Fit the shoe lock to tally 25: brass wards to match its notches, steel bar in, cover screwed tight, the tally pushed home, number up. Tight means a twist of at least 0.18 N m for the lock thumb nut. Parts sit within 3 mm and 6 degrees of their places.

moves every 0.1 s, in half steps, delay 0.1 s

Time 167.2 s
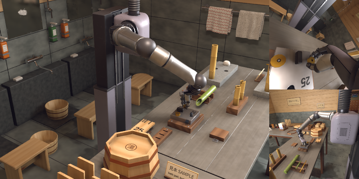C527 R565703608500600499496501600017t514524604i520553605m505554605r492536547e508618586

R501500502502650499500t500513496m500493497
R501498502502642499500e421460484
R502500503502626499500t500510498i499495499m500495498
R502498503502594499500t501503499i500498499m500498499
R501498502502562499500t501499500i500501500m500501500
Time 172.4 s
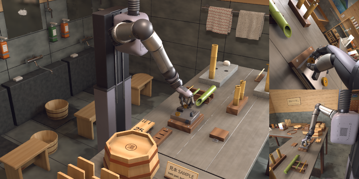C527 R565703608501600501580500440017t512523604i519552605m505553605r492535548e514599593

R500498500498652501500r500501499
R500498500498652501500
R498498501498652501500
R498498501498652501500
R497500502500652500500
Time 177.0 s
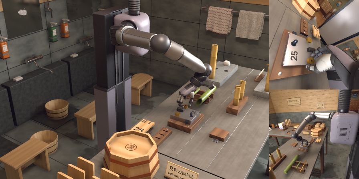C527 R565702608500600500408500460026t513520605i520559605m505558605r492534555e529616599

R500498503500350500500
R500498503498350501500
R500498503498350501500m501502501
R500498503500350500500
R499498506500350500500
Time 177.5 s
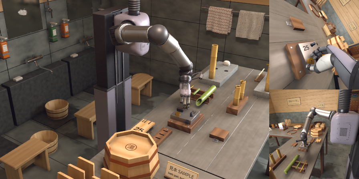C527 R565702607500600500507500400026t513520605i520559605m505558605r492534555e523603597

R499498506500350500500e425464463
R499500506500350500500t500502500m500497500
R498502504500350500500t500506500i500496501m500494500
R497504502499350498500t500501500
R497504500499384498500i500496500
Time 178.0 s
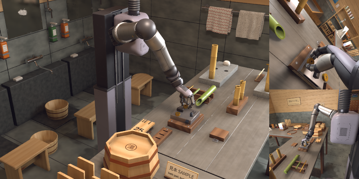C527 R565702608500600501592500462022t513522605i520557606m506555606r492534555e507597590

R496502498497432500500t499505499m500498499
Rt500512497i500496499m499495498r500500499
Rt501517495i499495498m499493497r500500497
Ri499494498m499492497
Rt500514496m500492497
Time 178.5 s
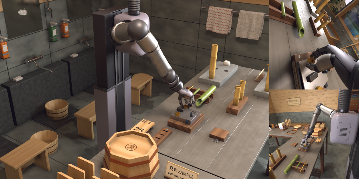C527 R565703608500600500600500502018t513523604i520554605m505554606r492534554e503598588

Rt500511497m500493497r500500498
Rr500500498
R503498500t500512497i500495499r500500498
Rr500500498
R503498500
Rm500494498r500501498
Rt500513496
Rt500515495i499495498m500493497
Rt500517495i499494498m500492497r499501499
R503498500500514500500t501518495
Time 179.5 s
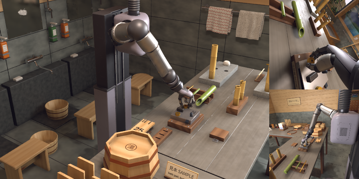C527 R565703608500600500600500502018t513523604i520553605m505553605r492535548e504598588

R504498502500560500500e522500509
R504498502500606500500r500501499
R503498500500636500500
R502498499500648500500
R502498499498652501500t502517495i499497499m500493497
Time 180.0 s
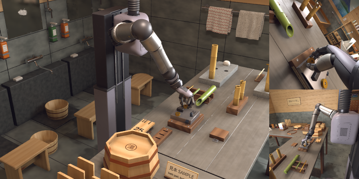C527 R565703608500600501584500445017t512523605i520552604m505553605r491536547e513599592

R500500500498652501500t502516495e575538534
R500498500498652501500m500494498
R498498501498652501500i499498500m499494498
R498498501498652501500t503516495
R500498503500654500500t504516495i500498499
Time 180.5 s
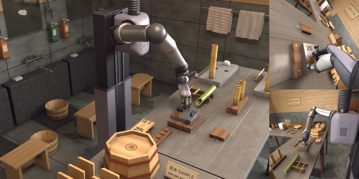C527 R565703608501600500488500401017t511523604i519552605m506554605r491536547e527608599

R500500503500654500500
R498500504500652500500t504514496m500492497
R498498504501652502500t503515496i499495499m500490496
R498498504501652502500t503516495i499494498
R500498503500652500500
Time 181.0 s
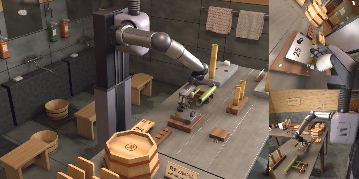C527 R565703607500600500405500468016t513525604i520553605m506555606r491536547e529618599

R501498504500650500500
R501498504500650500500t501514496i499495498
R501498504500650500500t501515495i499494498
R501498504500650500500t501516495
R502498503500650500500
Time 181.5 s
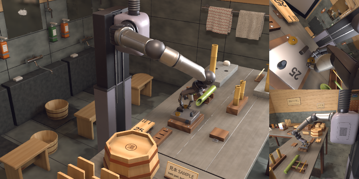C527 R565703608500600500430500571016t514525604i520553604m506554606r491536547e518623591

R502498503500652500500
R502498503500652500500
R502498503502652499500
R502498503500648497500
R504498502500638497500
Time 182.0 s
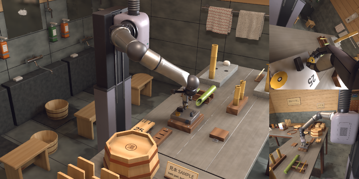C527 R565703608499600500534501594016t515525604i520553604m506554605r491536547e496618582

R505498504500620497500t499510497i499496499m499493497
R505498504500588497500t500503500i500499500m500498500
R504498502500554497500t500499500i500501500m500501500
R503498500500526500500t500499499i500503500m500503500
Rt500499499i500504500m500505500
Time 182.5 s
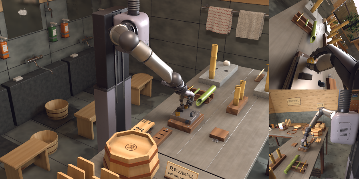C527 R565703608500600501587499549020t515521605i520554605m506554605r491536547e495606583

hold
Ri500501500
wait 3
Rt501501500
R497500502t500501500
hold
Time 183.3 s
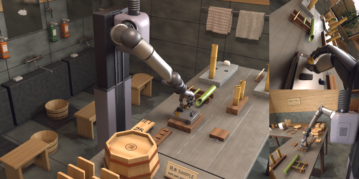C527 R565703608500600500588500547025t515520604i520557605m506559606r491536547e496606584

hold
Rt499499500i500501500m500501500r500499503
Rr500499504
Rt498499501i500502501r500499504
Rr500499505
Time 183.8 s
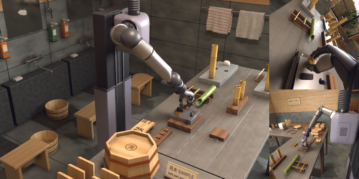C527 R565703608500600500588500547025t514520604i520557605m506559606r491536549e496606584

R501498504500470500500t499500500r500499504
R500496503500428500500m500499500r500499504e470572483
R499496498500390500500
R498494497500366500500
R501492502502354499500
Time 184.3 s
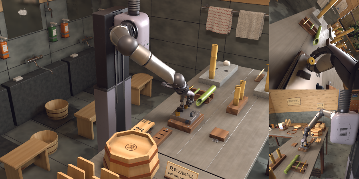C527 R565703608499600499560501580026t513520604i520559605m506559606r491534555e495618582

R501494504502350499500
R501496504503348500500
R498496504501348502500
R498496504501350502500
R500496503500350500500
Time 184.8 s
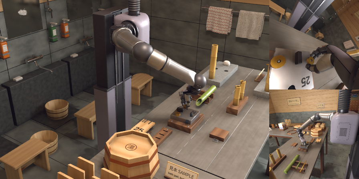C527 R565702608500600500456500590026t513520604i520559605m506559606r491534555e516623589

R498498501500350500500e575486551
R498498501498348501500
R501498502498348501500
R501498502498348501500
R501498502498350501500
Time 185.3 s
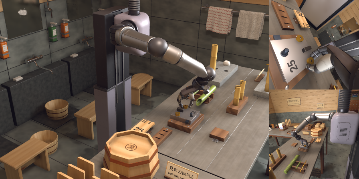C527 R565702608501600500401501510026t513520604i520559605m506559606r491534555e527620597

R500498503498350501500
R500498503500350500500
R500496503500350500500
R500496503500350500500
R500498503498350501500m500502500
